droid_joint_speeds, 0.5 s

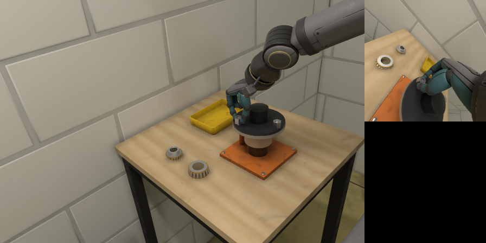R joints -4 -1 11 119 -25 30 39, 472 84 128, -1 0 -100, 99 -11 -1, 4, tips 13 28 104, 13 53 105, 5 37 56. Torso joints 449. Base. Camera 67 562 504, 69 -52 -51, -65 -75 -12

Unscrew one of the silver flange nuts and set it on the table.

[0.06, 0.09, -0.24, -0.11, 1.47, 0.17, -2.32, 1.00, 0.000, 0.002, -0.001, 0.001, -0.001, 0.000, 0.000, 0.002, -0.006, 0.000, 0.000, 0.000, 0.000]
